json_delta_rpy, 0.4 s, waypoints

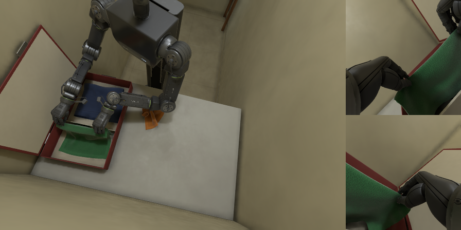R 598 -135 162, 52 9 -85, 84 15 53, 3, tips 10 28 105, 19 43 106, 3 44 108, -11 39 102, -24 40 92. L 522 39 162, 52 9 -85, -84 -15 -53, 1, tips 16 -30 105, 18 -45 106, 3 -42 106, -11 -38 102, -23 -40 92. Base. Camera 545 434 1097, -34 -12 -93, -57 82 10

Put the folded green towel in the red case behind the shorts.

{"right": {"position": {"x": 68.3, "y": 31.3, "z": -76.9}, "rotation": {"roll": -2.6, "pitch": 12.3, "yaw": -0.2}, "grip": 0.00, "thumb": {"thumb_x": 7.7, "thumb_y": 37.8, "thumb_z": -20.9}, "index": {"index_x": -4.5, "index_y": -23.2, "index_z": -12.7}, "middle": {"middle_x": 1.4, "middle_y": -15.6, "middle_z": -9.0}, "ring": {"ring_x": 0.1, "ring_y": -0.3, "ring_z": -0.2}, "little": {"little_x": 0.1, "little_y": 0.0, "little_z": 0.0}}, "left": {"position": {"x": 65.8, "y": 30.4, "z": -78.0}, "rotation": {"roll": -2.4, "pitch": 12.7, "yaw": -0.2}, "grip": 0.00, "thumb": {"thumb_x": 1.8, "thumb_y": -38.1, "thumb_z": -22.3}, "index": {"index_x": -3.1, "index_y": 23.9, "index_z": -12.6}, "middle": {"middle_x": 1.2, "middle_y": 11.8, "middle_z": -6.1}, "ring": {"ring_x": 0.5, "ring_y": -0.5, "ring_z": -0.2}}, "base": {"forward": -0.1, "left": 0.2, "turn_left": 0.0}}
